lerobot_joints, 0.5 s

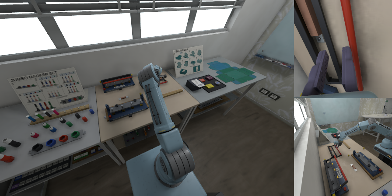R joints 2 60 -36 70 -123 -41 54, 738 -255 59, 39 -20 -90, -92 0 -40, 24. Torso joints 530. Head -23 46. Camera 13 153 669, 64 -28 -72, -40 -92 0
{"j1.pos": 2.1, "j2.pos": 60.3, "j3.pos": -36.0, "j4.pos": 70.5, "j5.pos": -122.6, "j6.pos": -41.1, "j7.pos": 54.1, "grip.pos": 33, "t1.pos": 530.2, "pan.pos": -23.4, "tilt.pos": 45.8}

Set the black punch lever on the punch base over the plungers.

{"j1.pos": 12.6, "j2.pos": 72.5, "j3.pos": -31.1, "j4.pos": 37.3, "j5.pos": -120.5, "j6.pos": -72.8, "j7.pos": 75.6, "grip.pos": 33, "t1.pos": 530.2, "pan.pos": -23.4, "tilt.pos": 45.9}
